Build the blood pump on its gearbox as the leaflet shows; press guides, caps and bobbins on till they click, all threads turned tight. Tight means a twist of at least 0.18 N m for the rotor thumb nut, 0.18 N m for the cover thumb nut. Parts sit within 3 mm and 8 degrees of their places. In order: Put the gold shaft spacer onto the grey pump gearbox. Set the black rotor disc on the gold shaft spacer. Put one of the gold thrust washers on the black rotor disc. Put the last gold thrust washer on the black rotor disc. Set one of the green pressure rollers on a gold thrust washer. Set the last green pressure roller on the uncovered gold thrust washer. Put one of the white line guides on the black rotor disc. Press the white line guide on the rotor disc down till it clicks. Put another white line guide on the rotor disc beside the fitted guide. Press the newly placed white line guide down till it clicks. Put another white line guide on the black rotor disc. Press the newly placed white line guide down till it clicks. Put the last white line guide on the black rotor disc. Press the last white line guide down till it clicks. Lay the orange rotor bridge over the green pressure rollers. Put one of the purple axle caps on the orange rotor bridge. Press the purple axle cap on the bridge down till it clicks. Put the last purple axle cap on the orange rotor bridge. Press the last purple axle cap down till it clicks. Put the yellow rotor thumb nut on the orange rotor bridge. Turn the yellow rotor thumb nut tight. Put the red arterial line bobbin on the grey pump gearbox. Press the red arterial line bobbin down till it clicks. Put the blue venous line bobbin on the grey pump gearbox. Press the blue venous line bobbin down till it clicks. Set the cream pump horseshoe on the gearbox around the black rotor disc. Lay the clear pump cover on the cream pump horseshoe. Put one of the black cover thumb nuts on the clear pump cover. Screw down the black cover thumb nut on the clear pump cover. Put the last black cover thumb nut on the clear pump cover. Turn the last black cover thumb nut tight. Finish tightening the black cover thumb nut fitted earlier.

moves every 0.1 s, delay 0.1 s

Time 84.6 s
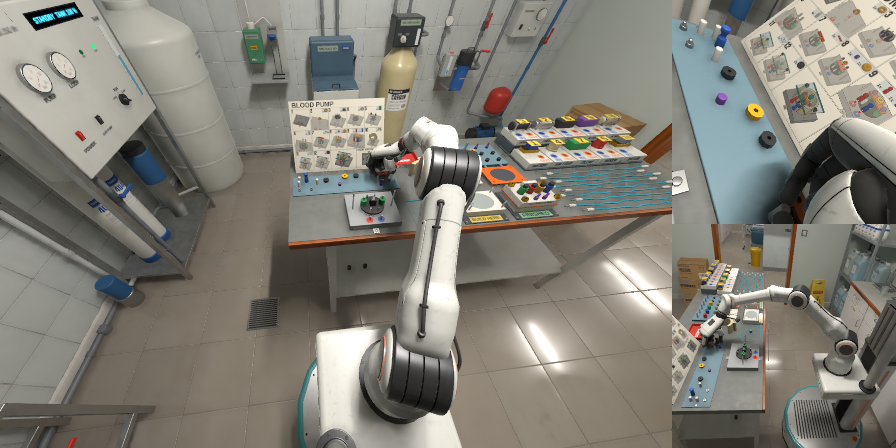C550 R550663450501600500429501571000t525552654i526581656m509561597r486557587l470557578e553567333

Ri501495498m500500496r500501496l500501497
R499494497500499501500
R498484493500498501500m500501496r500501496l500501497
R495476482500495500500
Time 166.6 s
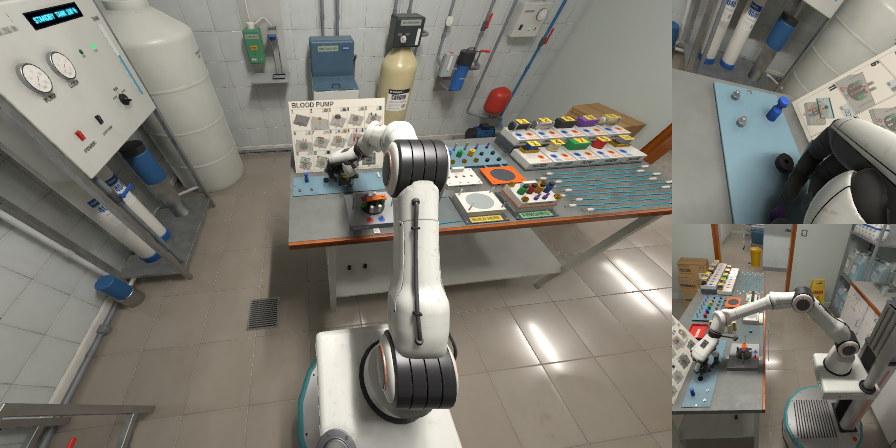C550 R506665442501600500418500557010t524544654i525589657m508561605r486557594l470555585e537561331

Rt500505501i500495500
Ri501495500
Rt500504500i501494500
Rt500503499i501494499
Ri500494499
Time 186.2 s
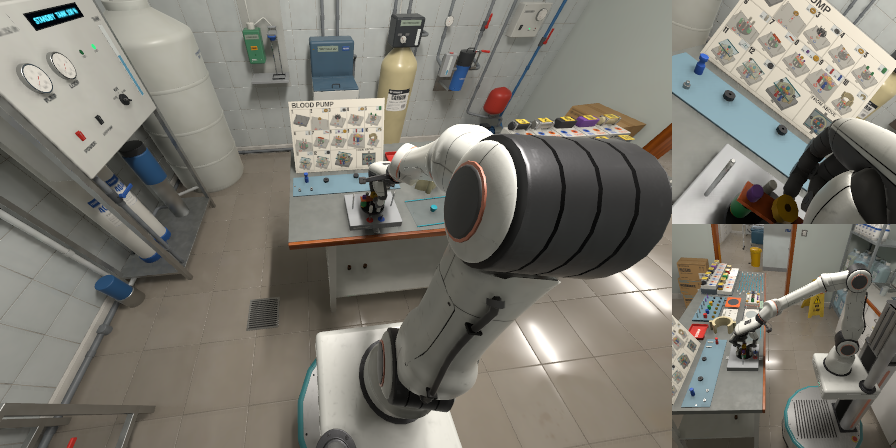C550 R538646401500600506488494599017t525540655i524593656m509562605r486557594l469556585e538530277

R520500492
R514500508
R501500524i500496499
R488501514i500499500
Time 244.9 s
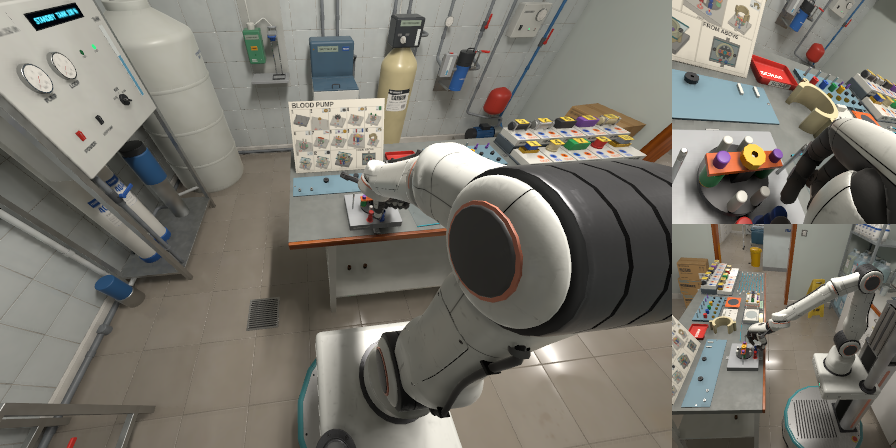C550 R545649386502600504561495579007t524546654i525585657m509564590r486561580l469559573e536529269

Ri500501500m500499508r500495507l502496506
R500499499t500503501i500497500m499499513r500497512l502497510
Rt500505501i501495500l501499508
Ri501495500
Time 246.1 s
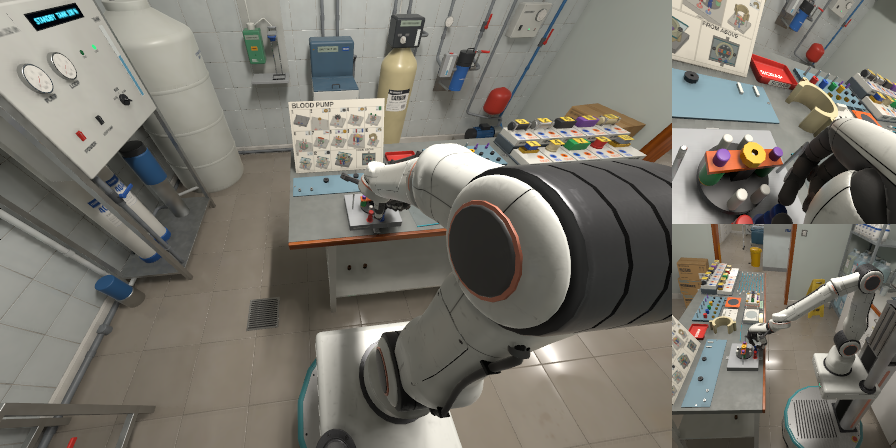C550 R545650386502600505562495579001t524550654i526581656m509562599r486557589l470556580e536529269

R501513495m500500496r500501496l501501497
R501514494m500500496r500501496l500501497
R501515494m500500496r500501496l500501497
R501516494m500500496r500501496l500501497
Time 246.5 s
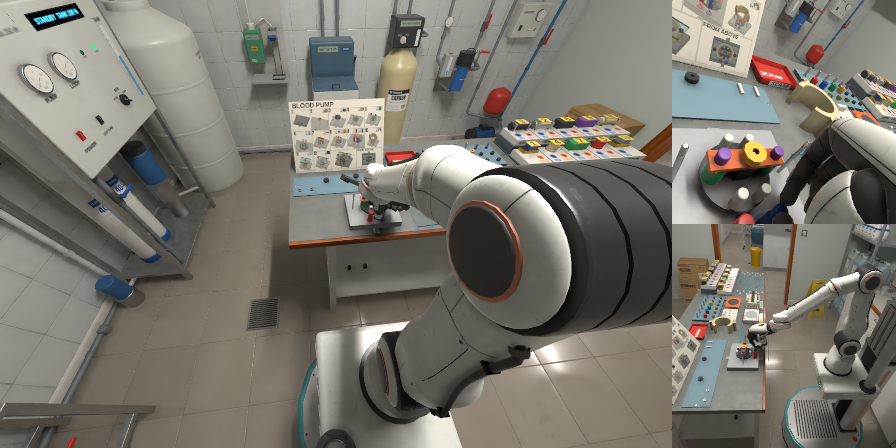C550 R545650386502600506561494579000t524550653i526582656m509562594r486558584l470558576e536529269

Rt504525488m500501496r500501496l500501497
hold
R501516494m500502498r499502498l500501498
R501517494
hold
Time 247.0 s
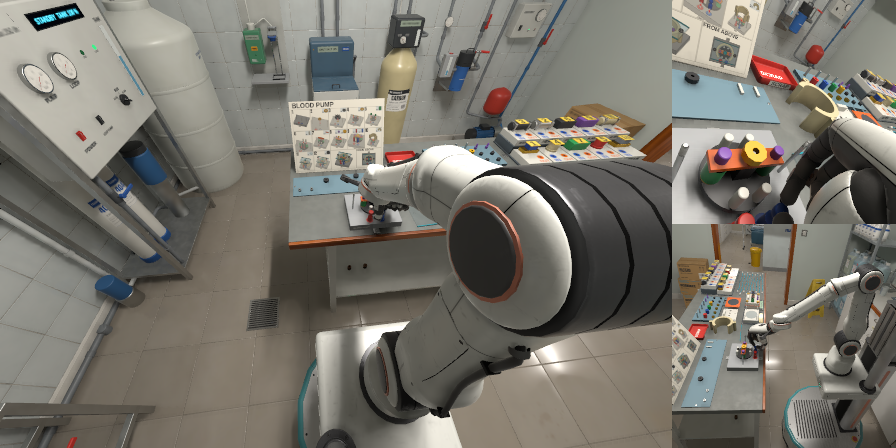C550 R545651386502600506561494579002t524550653i526583656m509564590r486560580l469559572e536529269

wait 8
R501500500t502513495i503486494
Rt500500499i500499500
R501500499t500499499i500501499
R501499499t500498499i500502499
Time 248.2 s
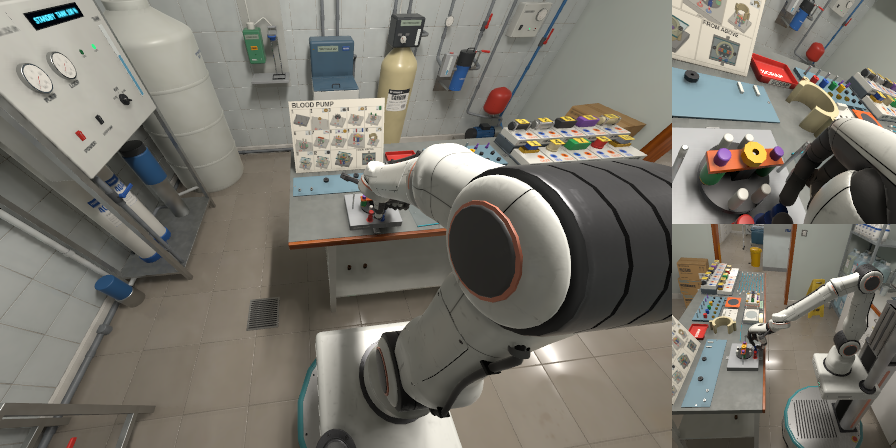C550 R545650386502600504562495579001t524550654i526582657m509564590r486560580l469559572e536529268

Rt500497500i500503500
Rt500495500i499506500m500499504r500499502l500499502
Rt500496501m500499508r501496505l501496504
Rt500497501i499504500m500499508r500498508l500498506
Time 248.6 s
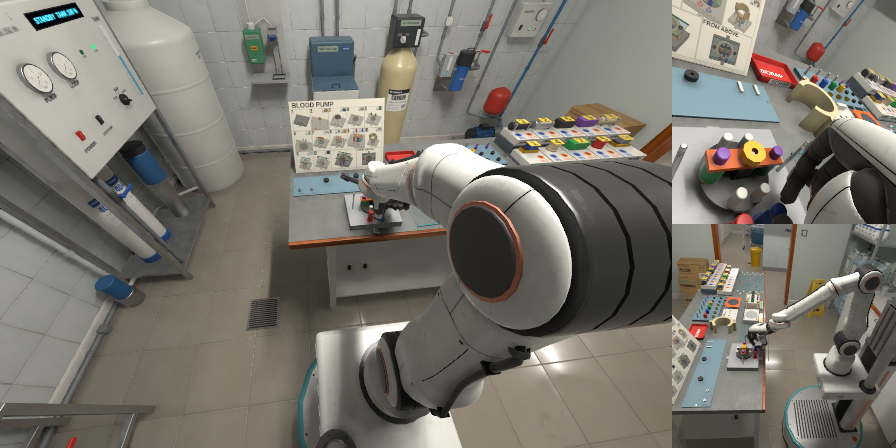C550 R545650386502600504562495579006t524547653i526586656m509564590r486560580l469559572e536529268

R500498499t501498502i500502501m500500509r500499505l502497506
R500488499m500499507r500500503l501499508
R500477499m500498505r500500503
R500468500m500500503
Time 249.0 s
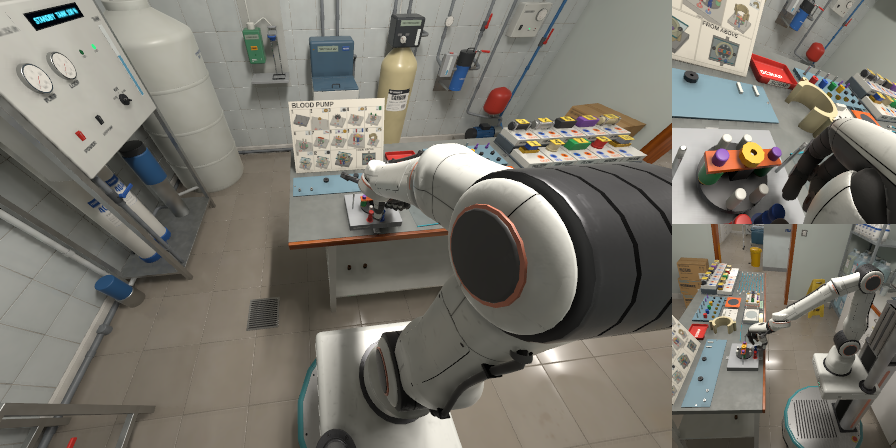C550 R545648386502600504562495579011t525544655i525590657m509562602r486557587l470555580e536529267

R500464500m500500502r500500503l500500502
R500466500r500500503
R500473499r500500503
R501481499r500500503
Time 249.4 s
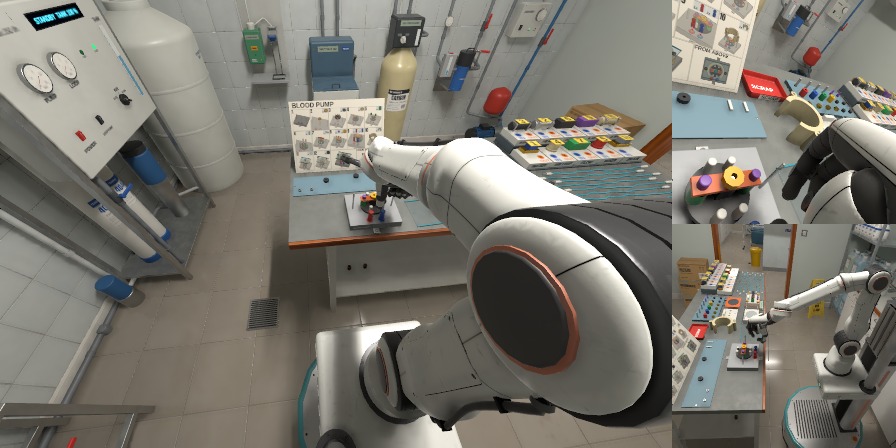C550 R545632386502600505562495579011t525544655i525590657m509561605r486557591l469555585e537529258

R501488500
R501495500
R500499500
R500500500
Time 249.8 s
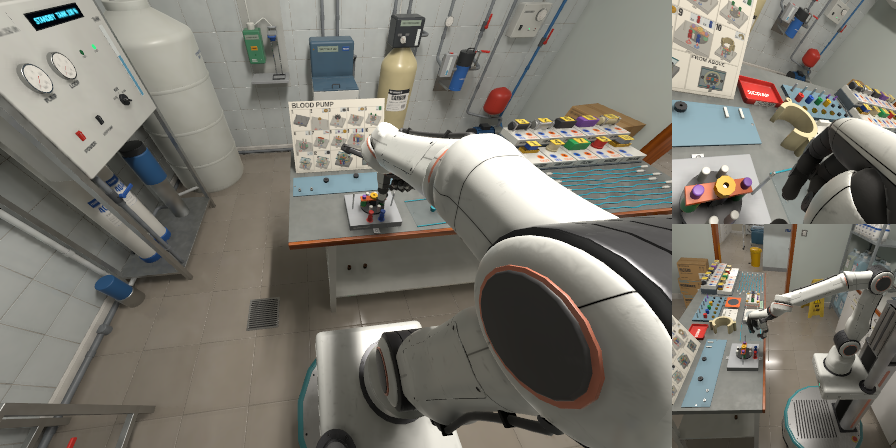C550 R545627386502600504562495579011t525544655i525590657m509561605r486557594l469555585e537529257

hold
hold
Rt500495505i499506507m499500506
Rt499480517i499523519m498507531
Rt500462522i502543521m498538561
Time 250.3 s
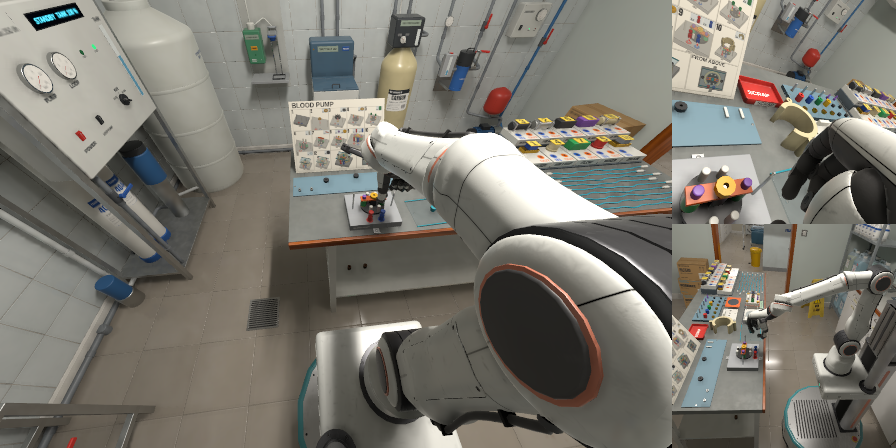C550 R545627386502600504562495579021t525537662i524599666m508561615r486557594l469555585e537529257

Rt501449514i505547511m498573563
Rt499462504i507529502m501571540
Rt497480498i507514498m502549512
Rt497492498i505506499m502524501
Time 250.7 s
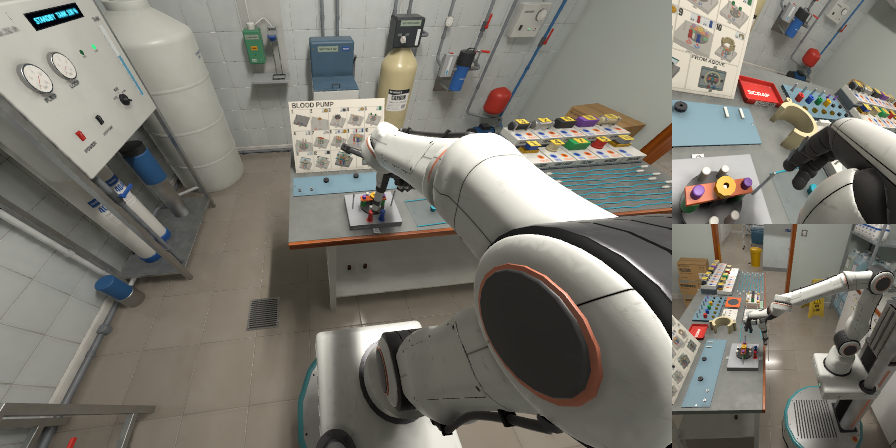C550 R545627386502600504562495579128t524489676i530644678m507633678r486557594l469555585e537529257

Rt498497499
hold
hold
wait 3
R509496509499499500500
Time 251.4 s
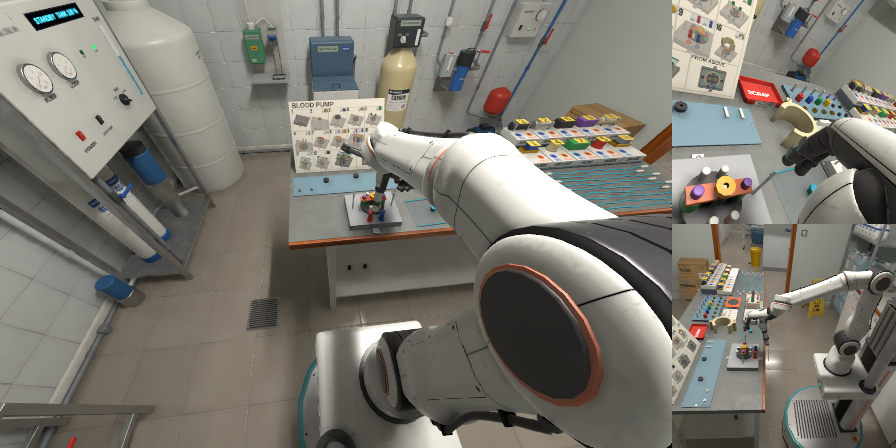C550 R545627386502600504562495579136t521485675i534649677m509649678r486557594l469555585e537529257

R518494520499498500500
R526499530499497501500
R531505536500496500500
R534509539500496500500
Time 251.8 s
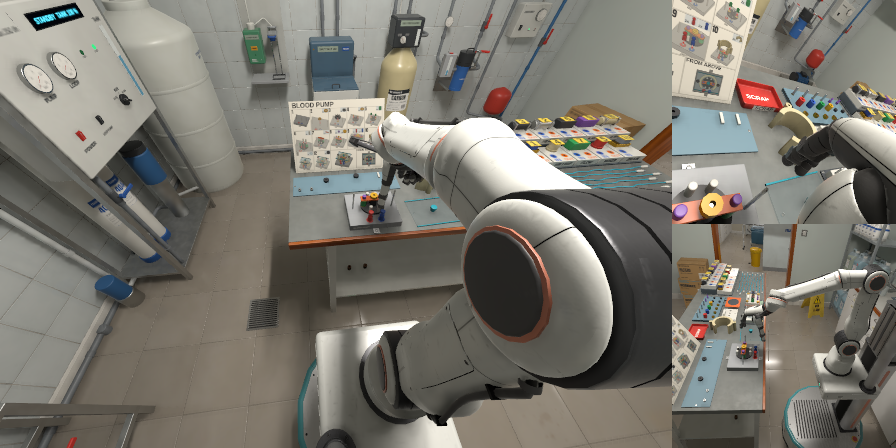C550 R554627396501600502559497581136t521484675i534649677m509649678r486557594l469555585e537529269

R533509538500496500500
R534508538501496500500
R534508538501496499500
R533508538501496499500
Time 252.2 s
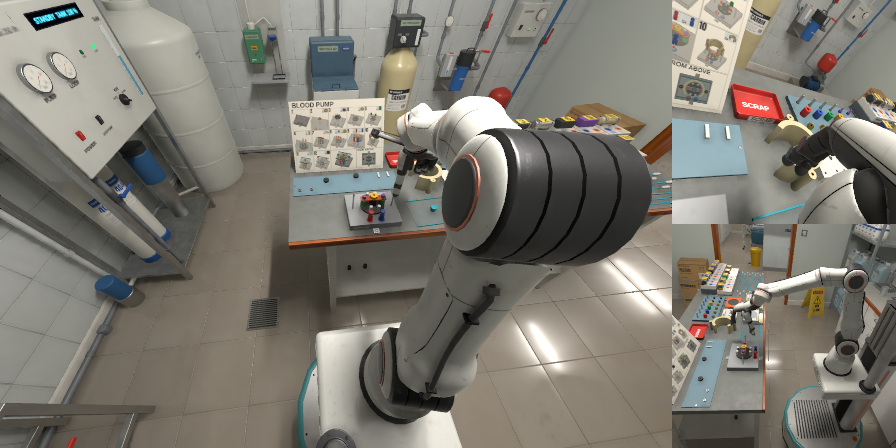C550 R566631411500600500554499584136t521485675i534649677m509649678r486557594l469555585e539531283

R534508539501496500500
R534508539501496500500
R534508538501496499500
R533508538501496499500
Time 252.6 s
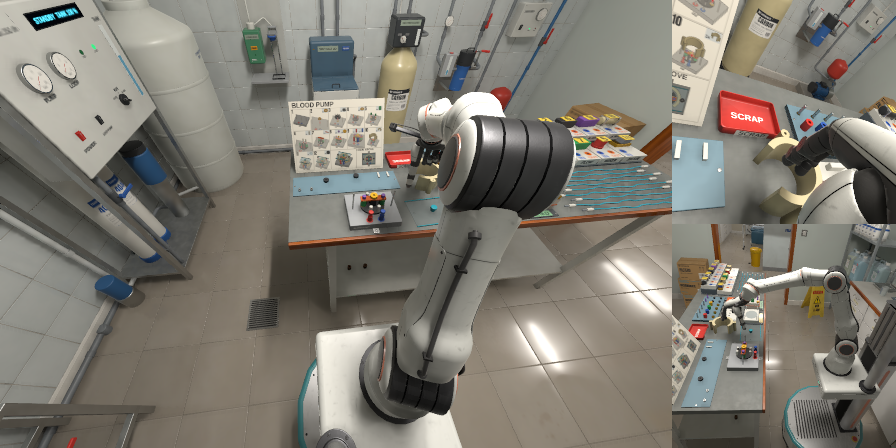C550 R583635430500600499547501588136t521485675i534649677m509649678r486557594l469555585e548541305

R533508537502496500500
R531508535502496500500
R527508531501496500500
R517509520
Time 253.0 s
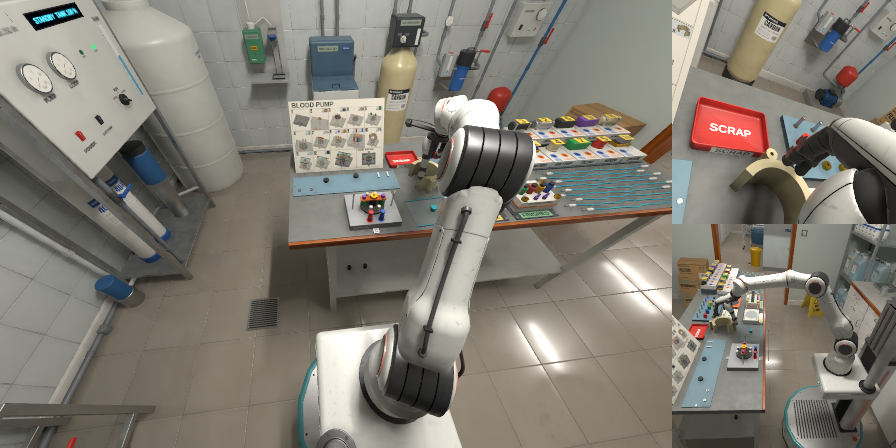C550 R595639444500600498542502591136t521485675i534649677m509649678r486557594l469555585e554550317

R509511510502499499500
R503507503
hold
hold
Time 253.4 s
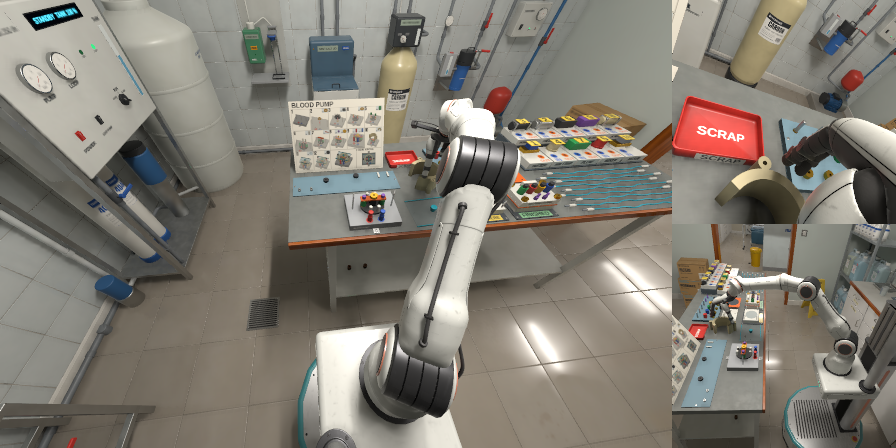C550 R600644450500600499540501592136t521485675i534649677m509649678r486557594l469555585e558556323

R499498500
hold
hold
hold
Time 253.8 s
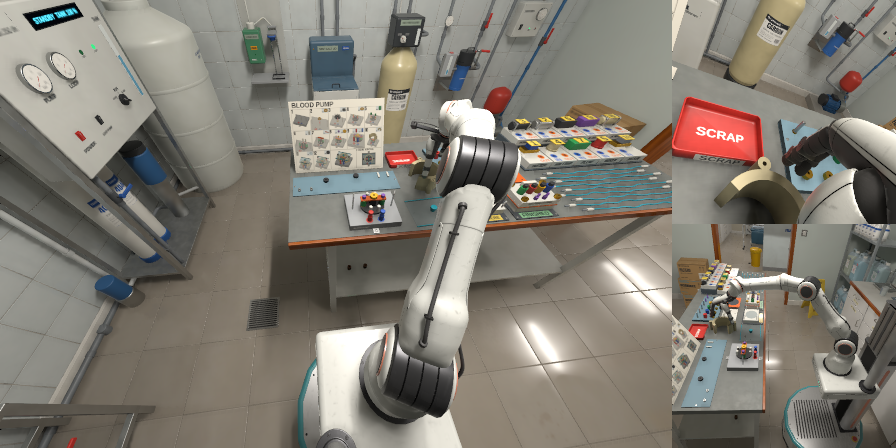C550 R600643451500600499540501592136t521485675i534649677m509649678r486557594l469555585e558556323

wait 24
R500506499
R500513498
R500515498
R500511499
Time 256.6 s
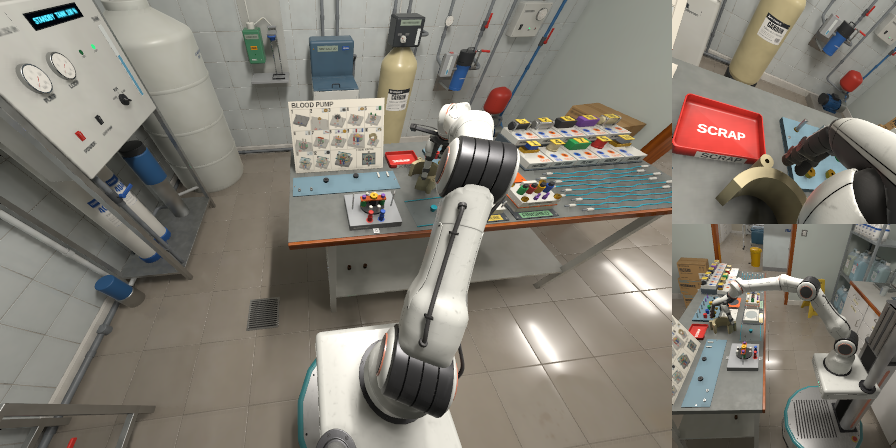C550 R600647450500600499540501592136t521485675i534649677m509649678r486557594l469555585e558557323

R499509499
R499507499
hold
hold
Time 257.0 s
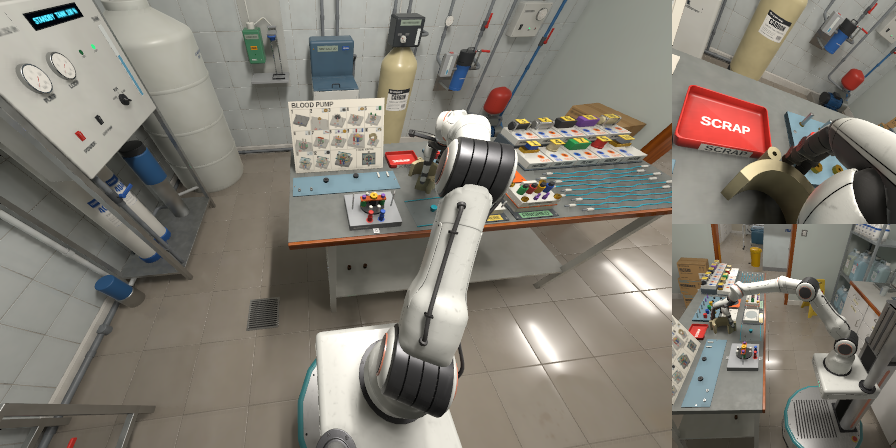C550 R600651450500600499540501592136t521485675i534649677m509649678r486557594l469555585e558558324

hold
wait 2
R499499498
hold
hold
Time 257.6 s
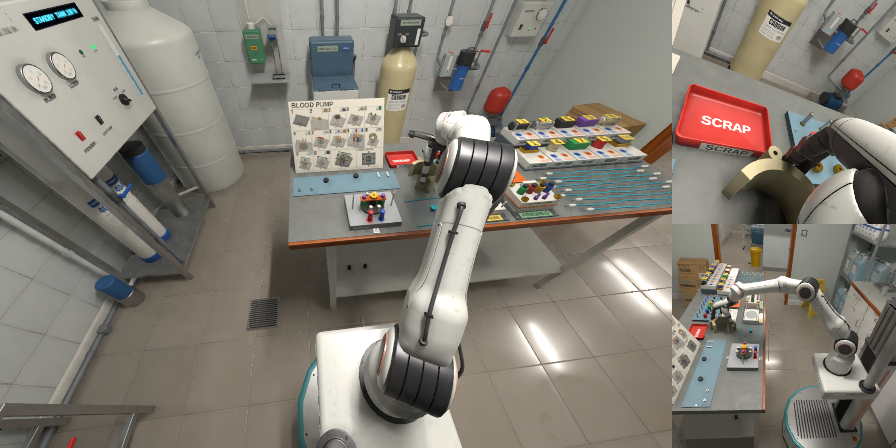C550 R600651450500600499540501592136t521485675i534649677m509649678r486557594l469555585e558558324

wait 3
Rt500505502i500496501m500499500
Rt500510502i500493501m500495500
Rt500509501i500495501
Rt500501500i500500501
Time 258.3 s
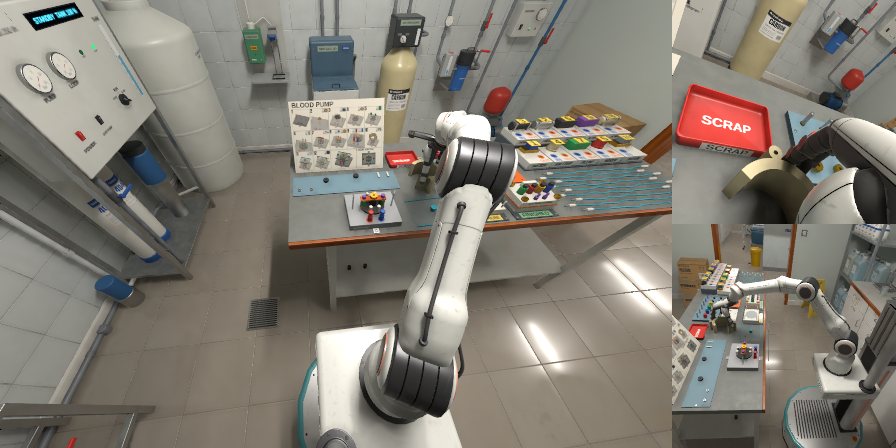C550 R600651450500600499540501592136t521486675i534645678m509646678r486557594l469555585e558558324

R500499499501500500500m500496499
Rt500510504i500493502m500497500r500500499l501500499
Rt500522506i499486503m500491501r500500496l501501497
Rt500534506i499480504m500486502l501501496
